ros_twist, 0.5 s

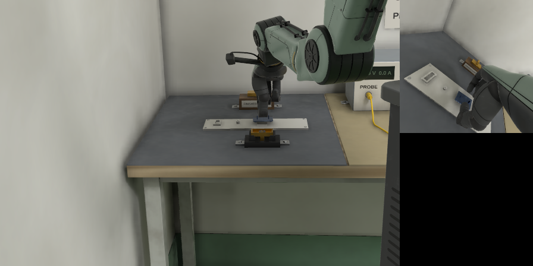R 722 -78 851, 0 0 -100, 93 -37 0, 18, tips 22 30 129, 23 82 131, 8 53 89, -13 48 79. Camera -588 501 1300, 90 -28 -33, -31 -95 -5

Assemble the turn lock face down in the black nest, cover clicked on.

twist: {linear: {x: 0.007, y: -0.004, z: -0.030}, angular: {x: 0.00, y: 0.00, z: 0.00}}
gripper: {position: 0.018}
thumb: {thumb_x: 0.000, thumb_y: 0.000, thumb_z: 0.000}
index: {index_x: 0.000, index_y: 0.000, index_z: 0.000}
middle: {middle_x: 0.000, middle_y: 0.000, middle_z: 0.000}
ring: {ring_x: 0.000, ring_y: 0.000, ring_z: 0.000}
